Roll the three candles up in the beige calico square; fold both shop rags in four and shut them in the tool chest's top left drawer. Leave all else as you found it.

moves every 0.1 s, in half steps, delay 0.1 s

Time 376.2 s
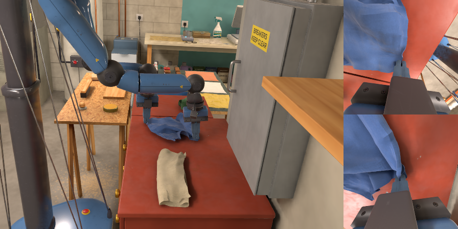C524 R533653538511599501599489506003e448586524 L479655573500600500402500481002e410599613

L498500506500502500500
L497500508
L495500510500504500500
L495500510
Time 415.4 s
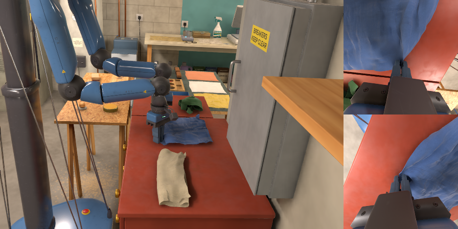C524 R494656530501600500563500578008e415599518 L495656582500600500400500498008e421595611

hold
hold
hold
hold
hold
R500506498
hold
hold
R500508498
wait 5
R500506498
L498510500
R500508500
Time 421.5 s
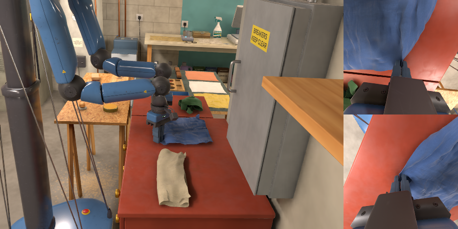C524 R494656530500600500563500578007e415599518 L495656582500600500400500498006e421595612

hold
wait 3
R500502500
R500500502
hold
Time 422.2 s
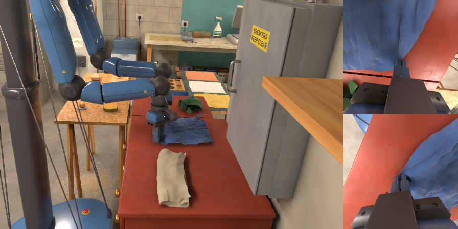C524 R494656530500600500563500578006e415599518 L495656582500600500400500498003e421595612

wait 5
R500504500
hold
R500506500
R498506500500506500500
R492504501500516500500
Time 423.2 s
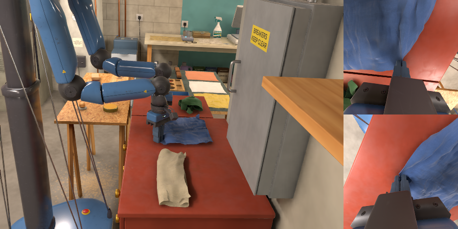C524 R494656530500600500563500577006e415599518 L495656582500600500400500498003e421595612

R488506501500522502500
R486506501500524502500
R484504499500526500500
R484504499500526500500
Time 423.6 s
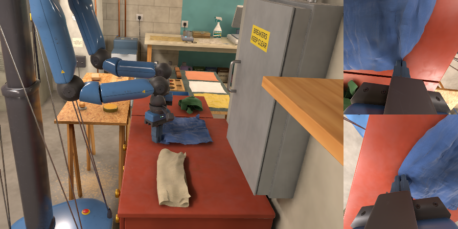C524 R492656530500600500574500568005e413600518 L495656582500600500400500498003e421595612

R484506501500526502495
R486506501500524502500
R484506499500524502500
R484506499500526502500
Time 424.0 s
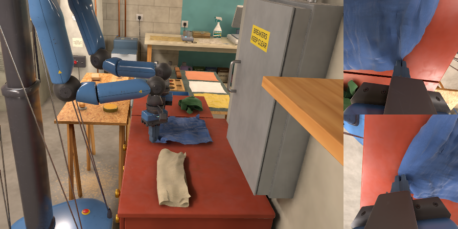C524 R489656531500600500586500551002e410600517 L495656582500600500400500498003e421595612

R484506499500526500500
R484506499500526500500
R482506499500526502500
R482506499500526502500
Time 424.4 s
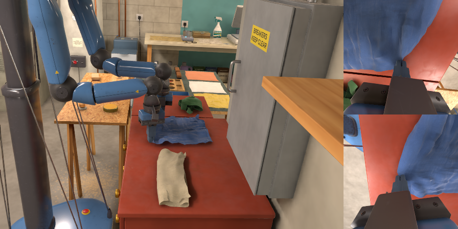C524 R486656531501600500594499535001e407601517 L495656582500600500400500498003e421595612

R484506501500526502500
R484506501500526502500
R486506499500520502500
hold
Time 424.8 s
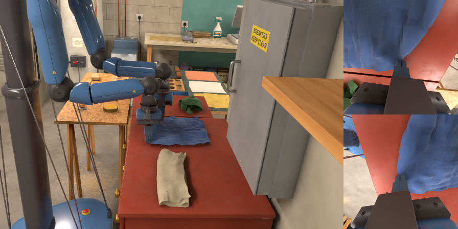C524 R483656531501600500599499515001e404601516 L495656582500600500400500498003e421595612

hold
hold
R498504498 L498500500
R496502498498502502500 L494498500
R496498498 L488496499500498500500
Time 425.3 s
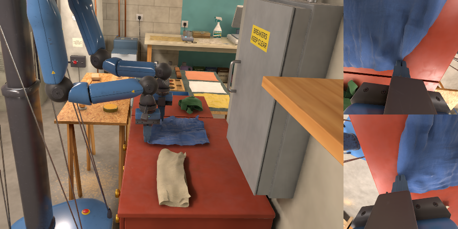C524 R483656531501600500599499513001e404601516 L495656582500600500400500498003e421596612

R496494498500502502500 L484494499
R496492498500504502500 L478490500502496500500
R496490498 L474490500
R496488498500504500500 L474490500500498500500
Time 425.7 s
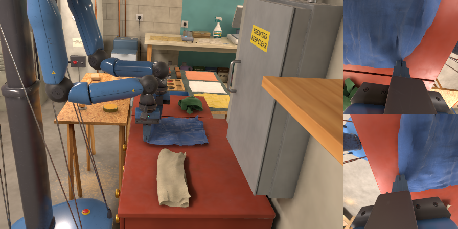C524 R482655530499600500599501510001e404601516 L490654582500600501400500496003e416597613

R496490498 L474490502
R498492500500504500500 L476492502
R498494500 L480494499
R498494498 L486496499500498502500
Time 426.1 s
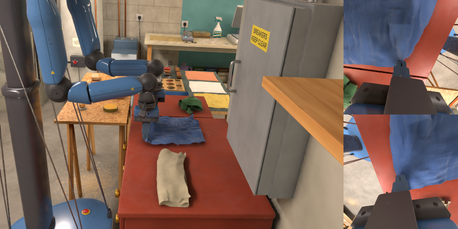C524 R481653530499600500600501508001e403601516 L486653582500600500400500495003e413598614

L492498499
L496498500
hold
hold
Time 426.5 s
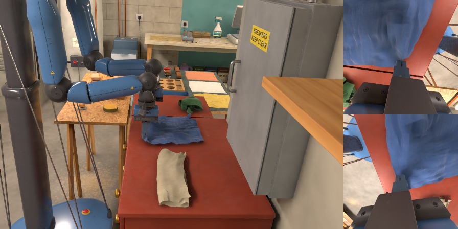C524 R481652530499600500600501508001e403601516 L483652582500600500400500495003e411598614

hold
R504496502 L502498500500500498500
R508490501500500498500 L506492502
R516482503500500496500 L512484503500498498500
R524476504500500496500 L518478503500496496500
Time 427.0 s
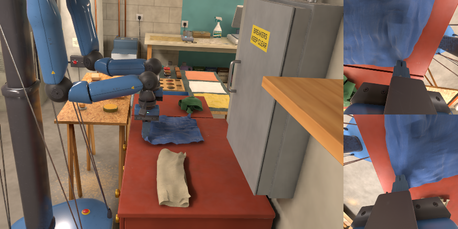C524 R482651530500600500600500508001e404601517 L484651582501600500400501494003e412598614

R532472506500498496500 L524472504500496496500
R536468505500498496500 L529470506502498494500
R539468507500498494500 L529472506502498494500
R539470507500498494500 L529474506500496494500
